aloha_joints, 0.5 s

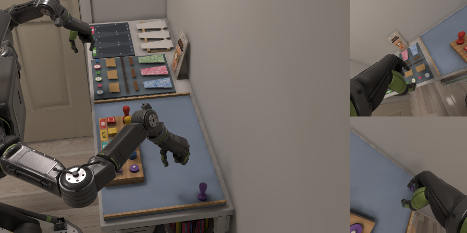R joints 89 43 -84 93 -118 73 -127, 585 -192 915, -4 0 -100, 100 1 -4, 26, tips 15 18 124, 15 75 126, 6 43 74, -10 40 66, -22 39 59. L joints 105 101 -70 134 89 -88 41, 319 383 1029, 0 -1 -100, -99 -13 0, 27, tips 15 -18 124, 15 -76 126, 6 -44 74, -10 -40 66, -22 -39 59. Torso joints 334. Base. Camera 368 -1354 2046, 14 77 -62, 98 -17 1
[1.824, 1.758, -1.213, 2.347, 1.546, -1.543, 0.716, 0.28, 0.015, -0.018, 0.124, 0.015, -0.076, 0.126, 0.006, -0.044, 0.074, -0.010, -0.040, 0.066, -0.022, -0.039, 0.059, 1.548, 0.747, -1.465, 1.625, -2.054, 1.275, -2.224, 0.27, 0.015, 0.018, 0.124, 0.015, 0.075, 0.126, 0.006, 0.043, 0.074, -0.010, 0.040, 0.066, -0.022, 0.039, 0.059, 0.334, 0.000, 0.000, 0.000]

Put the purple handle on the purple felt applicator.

[1.824, 1.758, -1.213, 2.348, 1.546, -1.543, 0.716, 0.28, 0.015, -0.018, 0.124, 0.015, -0.075, 0.126, 0.006, -0.044, 0.075, -0.010, -0.040, 0.065, -0.021, -0.039, 0.059, 1.509, 0.703, -1.452, 1.265, -2.004, 1.091, -2.515, 0.27, 0.015, 0.018, 0.124, 0.015, 0.075, 0.126, 0.006, 0.043, 0.074, -0.010, 0.040, 0.066, -0.022, 0.039, 0.060, 0.334, 0.000, 0.000, 0.000]
